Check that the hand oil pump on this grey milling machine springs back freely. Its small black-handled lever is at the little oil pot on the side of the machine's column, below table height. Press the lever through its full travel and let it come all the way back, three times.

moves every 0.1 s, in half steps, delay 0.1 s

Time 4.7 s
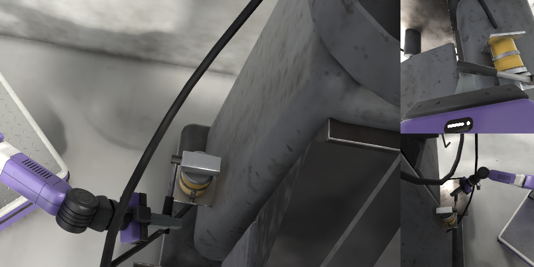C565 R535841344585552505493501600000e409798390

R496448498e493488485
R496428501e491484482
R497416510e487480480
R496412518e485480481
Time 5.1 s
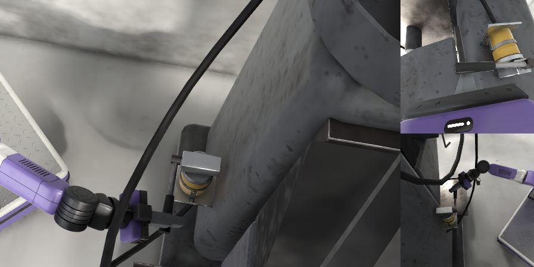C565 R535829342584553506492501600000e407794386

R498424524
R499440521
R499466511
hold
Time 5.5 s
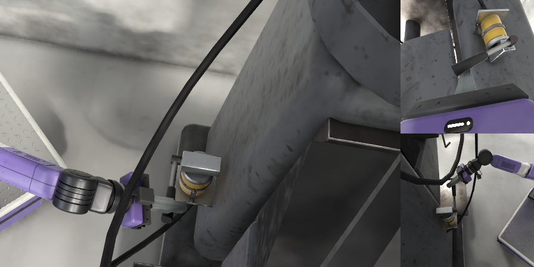C565 R535812346584554506492500600000e405790382

hold
hold
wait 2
R500498503
hold
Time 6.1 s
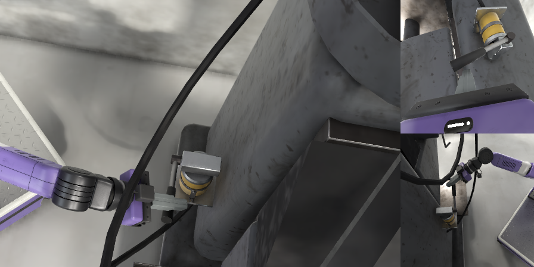C565 R535811346584554507492500600000e404790381

hold
hold
R498514494
R497536487
R498564484
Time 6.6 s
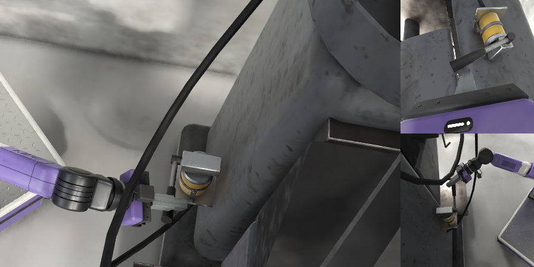C565 R535812346584554507492500600000e405790382

R496588482
R497604492
R498604504e516530530
R500592516
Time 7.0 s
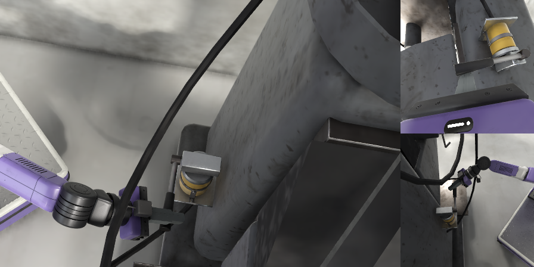C565 R535827342585553506492501600000e406793385

R500580523
R500566526
R500556526
R498544524
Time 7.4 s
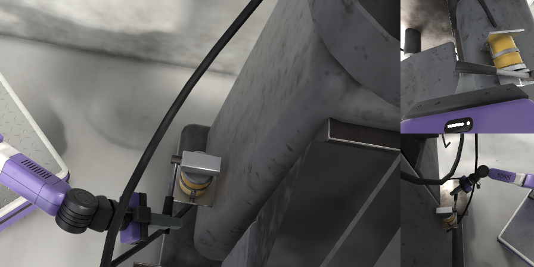C565 R535840343585552506493501600000e408797389

R500540523
hold
hold
R498516514
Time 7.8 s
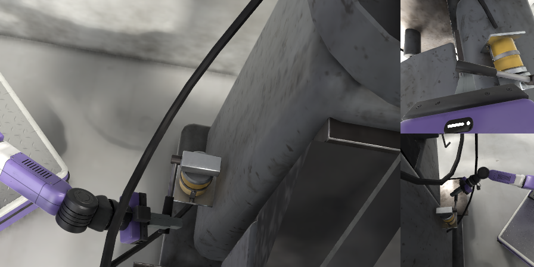C565 R535841344585552505493501600000e408798390

R497486505
R496448498
R496428501e491482482
R497416510
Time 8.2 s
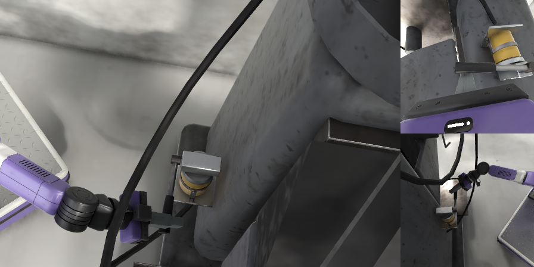C565 R535831342585553506493501600000e407795387

R498414520
R498426524
R499442521
R499466511
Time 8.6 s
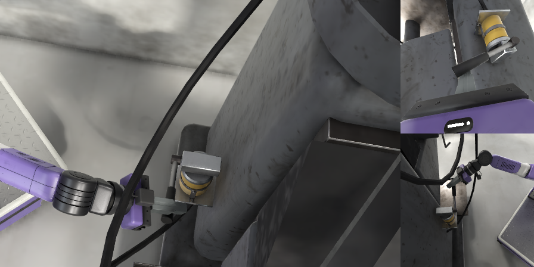C565 R535813346584554506492501600000e405791382

R499484506
hold
hold
R498514494
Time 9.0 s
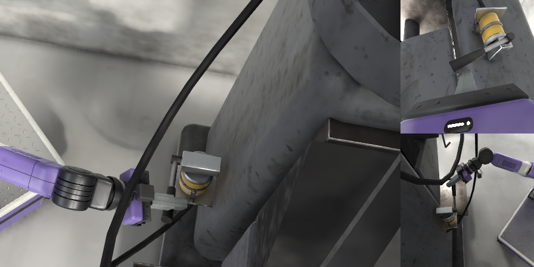C565 R535811347584554507492500600000e404790381

R497536487
R498564484
R496588482e514524525
R499604493
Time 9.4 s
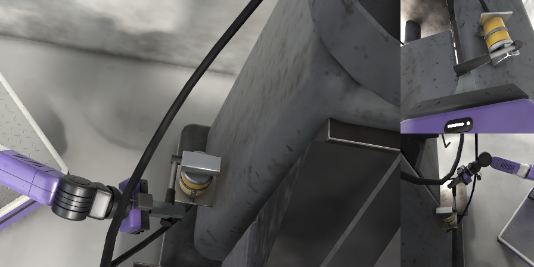C565 R535820343584553506492501600000e405791383

R498604504
R498592514
R499582521
R498566524
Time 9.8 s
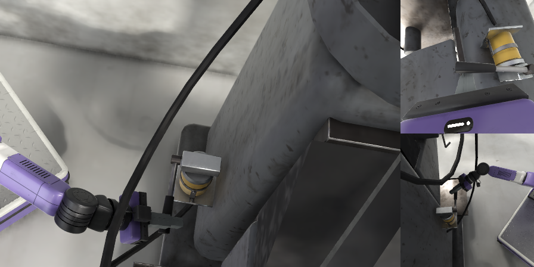C565 R535836343585552506492501600000e408796387

R500554526
R498544524
R500540523
hold
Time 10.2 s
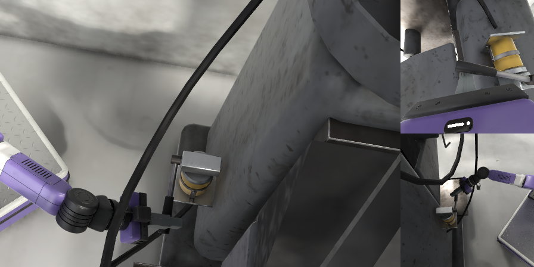C565 R535841344585552505493501600000e408798390

hold
R498516514
R497486505
R496448498e492488486
R496428501
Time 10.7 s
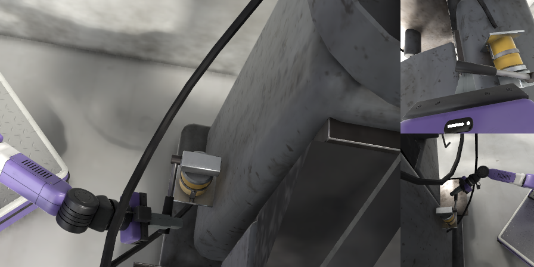C565 R535838343585553506493501600000e408796388

R497416510
R496412518
R484418522
R469426519500500500540e471494495
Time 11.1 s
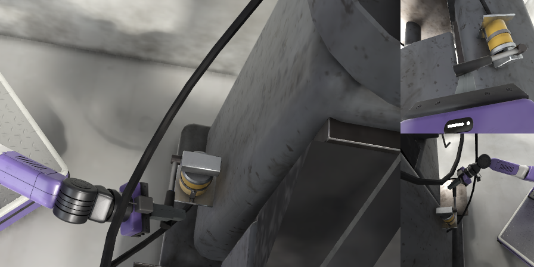C565 R535818344584554506492501600000e405791383

R449432509500500500540e462498500
R439430507502500499540e454496500
R432434500502500499540e450492498
R428438498500500500540e450492498
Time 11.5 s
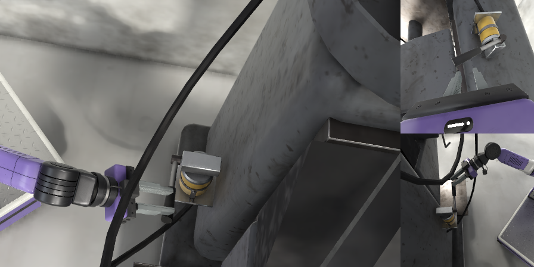C565 R526803347584554506492500600041e397790382

R430446499500498500540e454492500
R436454496500498500529
R449464497
R463474498
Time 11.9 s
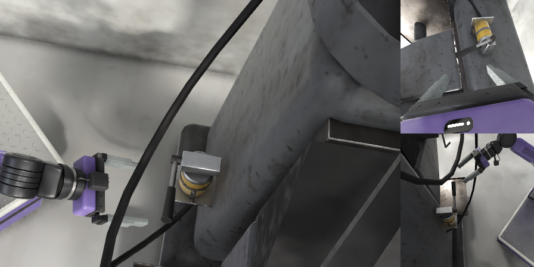C565 R511792346584554506492501600110e387789382

R482486499
R494494499
hold
hold
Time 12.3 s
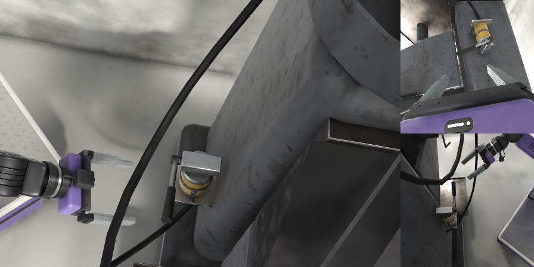C565 R506789345584554506492500600110e383788382

hold
hold
hold
hold
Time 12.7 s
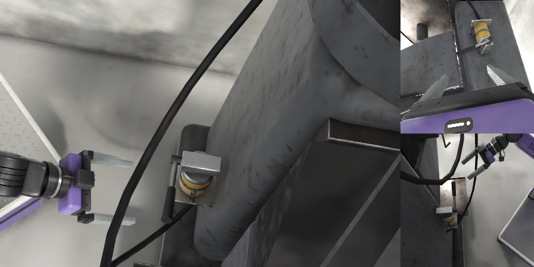C565 R506789345584554507492500600110e383788382

hold
hold
hold
hold
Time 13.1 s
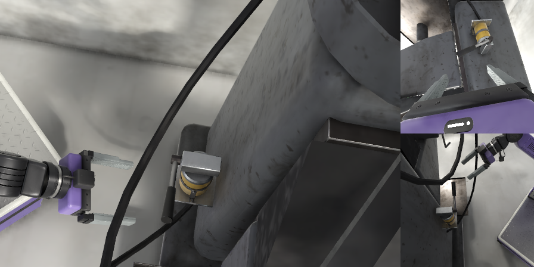C565 R506789345584554507492500600110e383788382

done
